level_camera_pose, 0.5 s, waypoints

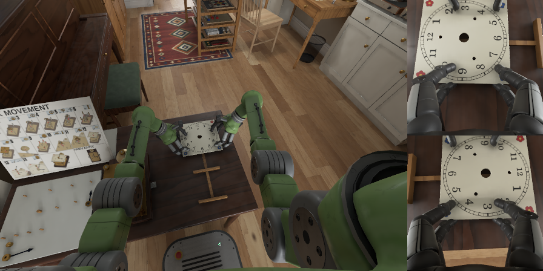R 67 721 484, -50 86 -10, -19 0 98, 69, tips 18 -43 146, 18 43 146, -18 43 146, -18 -43 146. L -97 722 451, 51 85 9, 19 -1 -98, 69, tips 18 43 147, 18 -43 146, -18 -43 146, -18 43 147. Base. Camera 747, 0 82 57, 100 0 0
R517680371450586490481500598069t500500500i500500500m500500500r500500500 L476680363551585509519499402069t500500500i500500500m500500500r500500500 B500500500

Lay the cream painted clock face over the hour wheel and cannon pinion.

R515674371449585490480500598069t501500501r500500501 L477674363552585509518500402069m500501500r500501500
